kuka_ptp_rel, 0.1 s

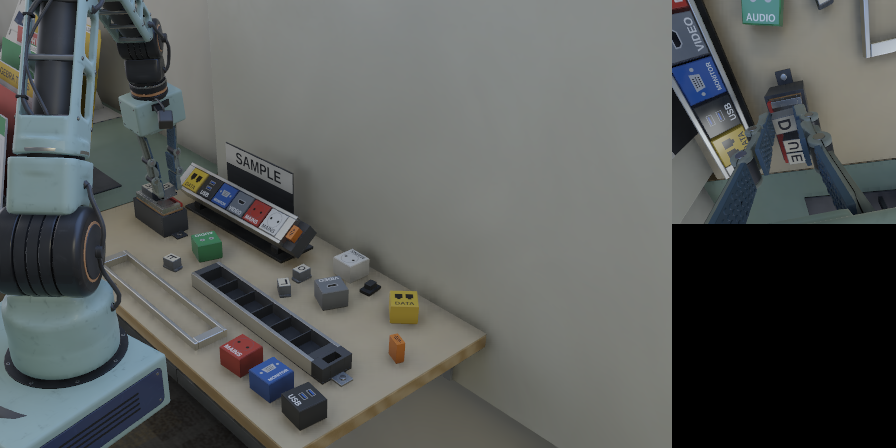R joints -35 29 0 99 -4 46 139, 475 298 106, 12 3 -99, -97 19 -11, 25. Torso joints 295. Base. Camera -423 -736 744, 72 51 -48, 59 -81 2

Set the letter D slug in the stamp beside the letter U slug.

PTP_REL {A1 -0.05, A2 0.09, A3 0.01, A4 -0.05, A5 -0.02, A6 -0.01, A7 0.07}
GRIP(0.2)
